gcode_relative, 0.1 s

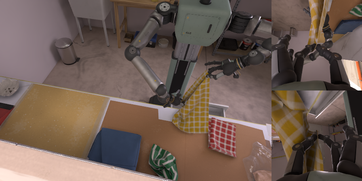R 415 6 953, -44 62 -65, -82 -58 1, 0, tips 0 -7 146, 23 77 145, 0 10 148, -23 86 142. L 417 90 1256, 1 -71 -71, 100 -5 6, 0, tips 0 5 143, 23 -77 145, 0 -6 148, -23 -78 145. Base. Camera 1163 -182 1979, -59 -13 -79, -22 98 1

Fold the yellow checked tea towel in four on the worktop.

T1 G91 G1 X1.1 Y0.8 Z-0.5 A0.0 B0.0 C0.0 S0.1
T2 G91 G1 X1.2 Y1.0 Z-0.5
M100 (base) -4.7 -2.4 0.0
